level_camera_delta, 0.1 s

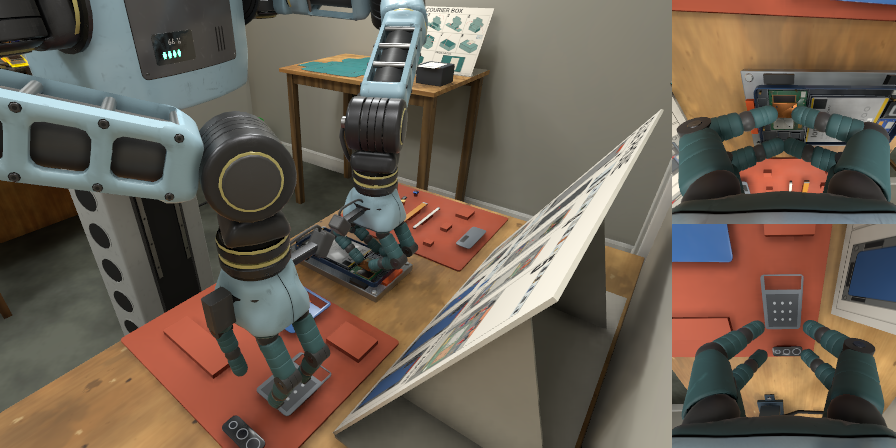R -71 341 289, 0 100 0, 75 0 -66, 39, tips 19 -28 131, 19 27 131, -19 27 131, -19 -28 131. L 51 382 519, 1 100 4, -77 -1 64, 11, tips 19 14 109, 19 -13 109, -19 -7 108, -19 7 108. Base. Camera 405, -1 51 86, 100 2 0

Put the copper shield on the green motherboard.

R500500500500500500499t500500500i500500500m500500500r500500500 L500503499499500500489t500499499i500502499m500502499r500498499 B500500500
